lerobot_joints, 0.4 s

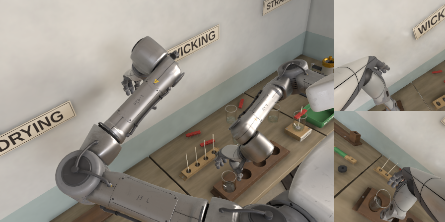R joints 67 38 -78 129 -146 97 -79, 447 -47 116, 0 0 -100, 100 0 0, 75, tips 11 5 134, 25 96 136, 6 95 136, -11 96 132. L joints 84 51 -54 113 65 -97 74, 665 114 453, 0 0 -100, -100 0 0, 104, tips 9 10 133, 25 -112 135, 6 -113 135, -11 -113 131. Torso joints 779. Base. Camera -53 475 1040, 66 -40 -64, -61 -78 -14
{"right_j1.pos": 66.6, "right_j2.pos": 37.9, "right_j3.pos": -78.4, "right_j4.pos": 129.0, "right_j5.pos": -146.2, "right_j6.pos": 97.2, "right_j7.pos": -78.6, "right_grip.pos": 72, "right_thumb_x.pos": 11.1, "right_thumb_y.pos": 4.8, "right_thumb_z.pos": 133.9, "right_index_x.pos": 25.3, "right_index_y.pos": 96.0, "right_index_z.pos": 135.9, "right_middle_x.pos": 6.4, "right_middle_y.pos": 95.4, "right_middle_z.pos": 135.5, "right_ring_x.pos": -11.2, "right_ring_y.pos": 95.9, "right_ring_z.pos": 131.6, "left_j1.pos": 84.3, "left_j2.pos": 50.9, "left_j3.pos": -53.7, "left_j4.pos": 113.1, "left_j5.pos": 65.2, "left_j6.pos": -97.4, "left_j7.pos": 74.2, "left_grip.pos": 100, "left_thumb_x.pos": 8.8, "left_thumb_y.pos": 9.9, "left_thumb_z.pos": 133.1, "left_index_x.pos": 24.9, "left_index_y.pos": -112.5, "left_index_z.pos": 134.8, "left_middle_x.pos": 6.5, "left_middle_y.pos": -112.5, "left_middle_z.pos": 135.3, "left_ring_x.pos": -11.4, "left_ring_y.pos": -113.2, "left_ring_z.pos": 131.3, "t1.pos": 778.5, "forward.pos": 0.0, "left.pos": 0.0, "turn_left.pos": 0.0}

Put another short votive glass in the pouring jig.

{"right_j1.pos": 66.6, "right_j2.pos": 51.7, "right_j3.pos": -76.0, "right_j4.pos": 127.7, "right_j5.pos": -142.5, "right_j6.pos": 85.2, "right_j7.pos": -87.3, "right_grip.pos": 77, "right_thumb_x.pos": 10.5, "right_thumb_y.pos": 3.4, "right_thumb_z.pos": 134.0, "right_index_x.pos": 25.2, "right_index_y.pos": 99.0, "right_index_z.pos": 135.8, "right_middle_x.pos": 6.4, "right_middle_y.pos": 98.8, "right_middle_z.pos": 135.4, "right_ring_x.pos": -11.2, "right_ring_y.pos": 99.3, "right_ring_z.pos": 131.5, "left_j1.pos": 84.4, "left_j2.pos": 50.9, "left_j3.pos": -53.6, "left_j4.pos": 113.1, "left_j5.pos": 65.3, "left_j6.pos": -97.4, "left_j7.pos": 74.2, "left_grip.pos": 100, "left_thumb_x.pos": 8.8, "left_thumb_y.pos": 9.9, "left_thumb_z.pos": 133.1, "left_index_x.pos": 24.9, "left_index_y.pos": -112.5, "left_index_z.pos": 134.8, "left_middle_x.pos": 6.5, "left_middle_y.pos": -112.5, "left_middle_z.pos": 135.3, "left_ring_x.pos": -11.4, "left_ring_y.pos": -113.2, "left_ring_z.pos": 131.3, "t1.pos": 777.7, "forward.pos": -0.1, "left.pos": 0.1, "turn_left.pos": 0.0}
